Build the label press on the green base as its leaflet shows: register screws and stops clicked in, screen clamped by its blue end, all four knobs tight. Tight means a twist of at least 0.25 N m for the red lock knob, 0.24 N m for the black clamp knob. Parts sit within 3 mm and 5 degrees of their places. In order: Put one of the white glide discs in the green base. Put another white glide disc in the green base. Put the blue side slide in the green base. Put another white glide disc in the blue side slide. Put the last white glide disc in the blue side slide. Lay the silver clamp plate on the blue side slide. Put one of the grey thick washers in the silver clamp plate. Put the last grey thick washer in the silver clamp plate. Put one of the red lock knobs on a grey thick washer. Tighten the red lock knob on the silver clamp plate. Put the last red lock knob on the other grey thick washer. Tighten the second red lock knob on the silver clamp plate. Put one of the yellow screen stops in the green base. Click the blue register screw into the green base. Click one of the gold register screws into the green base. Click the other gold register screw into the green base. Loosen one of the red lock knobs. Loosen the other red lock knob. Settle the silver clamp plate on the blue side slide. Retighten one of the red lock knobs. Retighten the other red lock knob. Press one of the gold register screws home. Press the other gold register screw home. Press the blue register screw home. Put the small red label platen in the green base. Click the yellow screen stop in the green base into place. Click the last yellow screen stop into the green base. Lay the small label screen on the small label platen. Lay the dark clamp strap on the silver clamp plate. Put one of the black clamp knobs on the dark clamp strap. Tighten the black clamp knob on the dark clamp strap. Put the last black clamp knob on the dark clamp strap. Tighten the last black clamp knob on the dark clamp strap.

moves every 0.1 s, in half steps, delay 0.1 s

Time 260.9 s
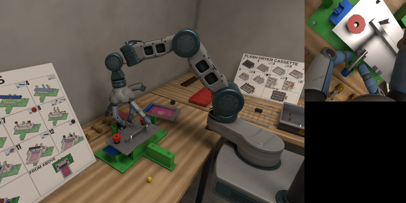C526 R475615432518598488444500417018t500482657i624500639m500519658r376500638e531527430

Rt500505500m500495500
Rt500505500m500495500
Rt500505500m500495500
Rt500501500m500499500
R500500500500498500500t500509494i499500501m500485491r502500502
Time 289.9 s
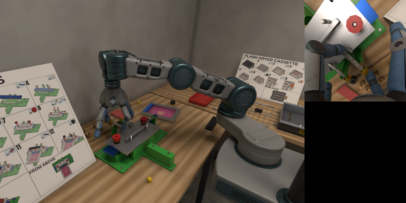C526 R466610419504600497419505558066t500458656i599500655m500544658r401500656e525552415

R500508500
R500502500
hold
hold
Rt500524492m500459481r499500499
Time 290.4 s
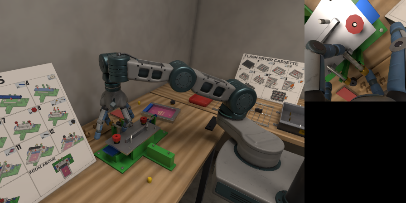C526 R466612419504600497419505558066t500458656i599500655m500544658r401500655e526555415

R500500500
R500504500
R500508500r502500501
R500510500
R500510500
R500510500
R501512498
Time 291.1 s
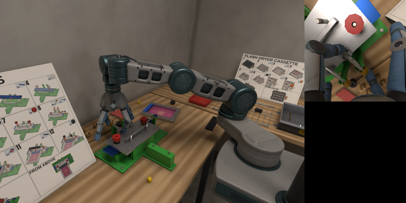C526 R466614419504600497419505558066t500458656i599500655m500543658r402500656e526557415

R501514498
R498514499
R498514499
R498518499
R501522498
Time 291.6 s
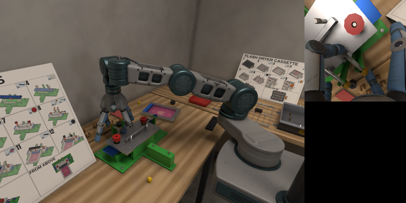C526 R466615419504600497419505558066t500458657i599500655m500543657r402500656e526558415

R501524498t500526491m500462484r501500500
R498500499
R498498499499500497500
R498502499
hold
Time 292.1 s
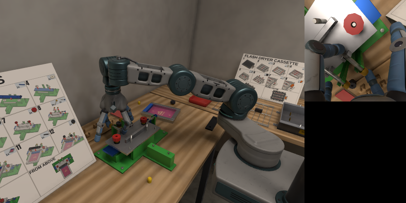C526 R466615419504600497419505558066t500457657i599500655m500542657r403500656e526558415

hold
hold
R501496498
R501490498
hold
hold
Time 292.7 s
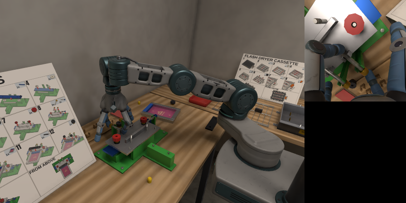C526 R466615419504600497419504558066t500458657i599500655m500543657r403500656e526558415

hold
hold
hold
R500490500
R500480500
R500476500
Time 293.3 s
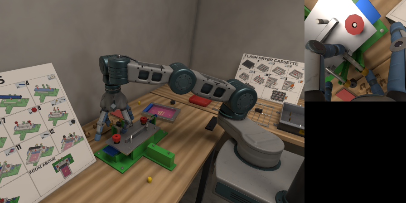C526 R466613419504600497419505558066t500458657i599500655m500543657r403500656e526556415

R500480500
R500486500
hold
hold
hold
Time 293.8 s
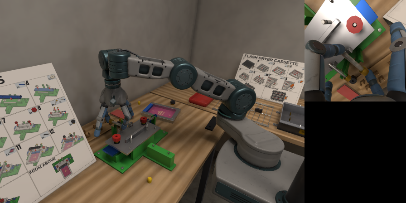C526 R466609419504600497419505558066t500458657i599500655m500543657r403500656e526552415

Rt500525491m500460483
R500502500
R500510500500502500500
R500518500
R499518502
R499514502
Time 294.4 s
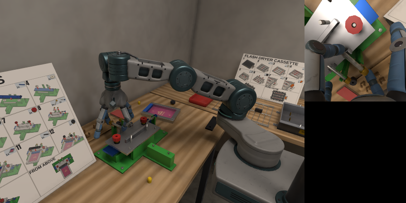C526 R466612419504600497419505559066t500458657i599500655m500543657r403500656e526554415

R500506500
hold
hold
hold
R500504500
R500510500
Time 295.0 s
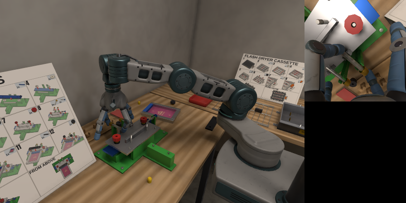C526 R466613419504600497419505559066t500458657i599500655m500543657r403500656e526556415

R500512500
R500512500
R500514500
R500514500
R500512500
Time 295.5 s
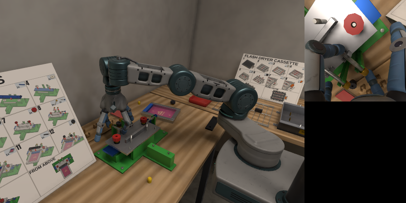C526 R466615419504600497419505558066t500458656i599500655m500543657r403500656e526558415

R500516500
hold
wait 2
R500510500
R500506500
R500502500
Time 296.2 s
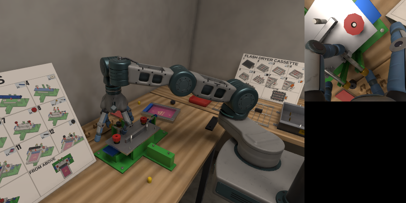C526 R466615419503600497419504558066t500458656i599500655m500543657r403500656e526559415

R500498500
R500498500
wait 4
Rt500513497m500479494
Rt500500499m500499500
Rt500498500m500502500
Rt500496500m500504500
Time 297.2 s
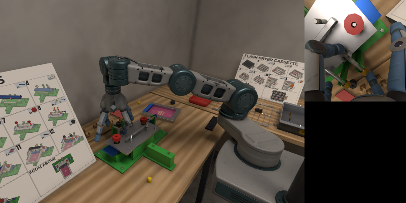C526 R466615419504600497419505559069t500456657i599500655m500545657r403500656e526558415

Rt500494501i507500496m500506500r492500496
Rt500493501i514500492m500506500r485500492
Rt500496500i515500491m500504500r485500491
Rt500498500i512500491r486500490
Ri508500494r487500490
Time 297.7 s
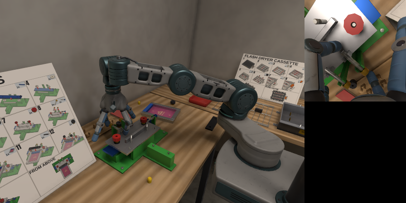C526 R466615419504600497419505559083t500449657i613500648m500551657r389500648e526558415

Ri506500495r489500492
R500496500i506500495
R500488500i505500495
R502478501i504500496r499500499
R502468501502500501500
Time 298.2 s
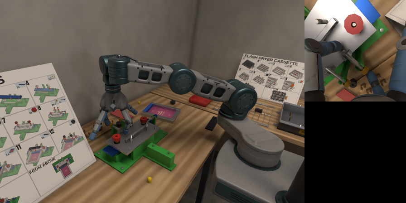C526 R466613419504600497419505559084t500448657i622500640m500551657r377500639e526557415

R503460509502500504500
R504456519502500504500
R507456533502500504500
R507462540503500502500
R508472539
